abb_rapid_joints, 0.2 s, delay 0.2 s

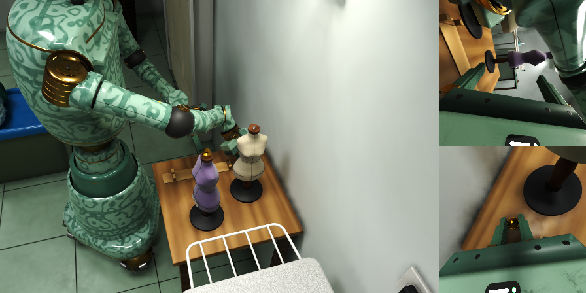R joints 75 6 -113 61 64 -86 -35, 592 -137 18, 49 -41 -77, -64 -77 0, 24. L joints 19 15 -55 93 -71 19 -31, 396 -117 128, 35 -94 -2, -32 -14 94, 110. Torso joints 314. Base. Camera 428 -1039 1093, 4 68 -74, 100 -3 3
T_ROB_R: MoveAbsJ [74.7,6.4,-113.2,60.7,64.0,-86.0,-34.5], vmax, fine, tool0;
T_ROB_R: g_MoveTo 23.6;
T_ROB_L: MoveAbsJ [19.0,15.4,-54.8,93.2,-71.0,19.0,-31.4], vmax, fine, tool0;
T_ROB_L: g_MoveTo 110.0;
Set_torso [314.3];
Set_base [0.0,0.0,0.0];

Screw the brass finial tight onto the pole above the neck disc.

T_ROB_R: MoveAbsJ [82.4,9.1,-111.3,72.1,72.5,-96.2,-30.2], vmax, fine, tool0;
T_ROB_R: g_MoveTo 0.0;
T_ROB_L: MoveAbsJ [19.1,15.5,-54.9,93.3,-71.1,18.8,-31.1], vmax, fine, tool0;
Set_base [-0.1,0.0,0.0];
